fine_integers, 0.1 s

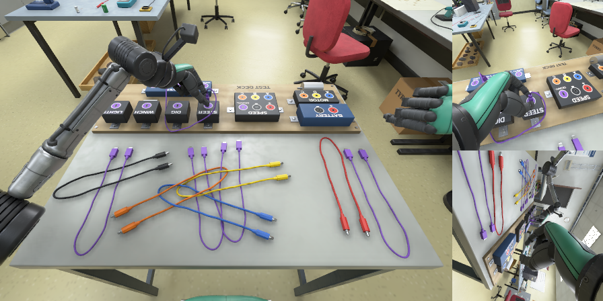R 476 -345 132, 80 21 -56, -26 97 0, 12, tips 15 27 124, 15 66 125, 7 43 74, -10 40 66, -21 39 60. L 613 55 70, 2 -52 -85, -100 -9 3, 2, tips 14 -35 124, 16 -59 126, 6 -45 64, -10 -43 57, -22 -42 51. Base. Head 0 40. Camera 162 0 399, 64 0 -77, 0 -100 0
47576,-34489,13210,-2814,21496,1462,1242,1488,2706,12412,1548,6562,12505,658,4335,7396,-970,4041,6610,-2095,3864,5965,61340,5494,7050,20068,-18109,5287,206,1398,-3496,12403,1560,-5918,12567,644,-4484,6354,-992,-4308,5674,-2163,-4158,5131,0,0,0,5,6966

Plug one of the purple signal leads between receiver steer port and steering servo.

47582,-34481,13206,-2814,21496,1462,1245,1502,2703,12410,1538,6585,12505,571,4338,7383,-973,3987,6647,-2070,3857,5970,61395,5497,6789,20061,-18127,5285,0,1564,-4400,12124,1673,-5024,12279,640,-4489,6373,-1001,-4314,5683,-2188,-4154,5158,-2,-4,3,31,6955
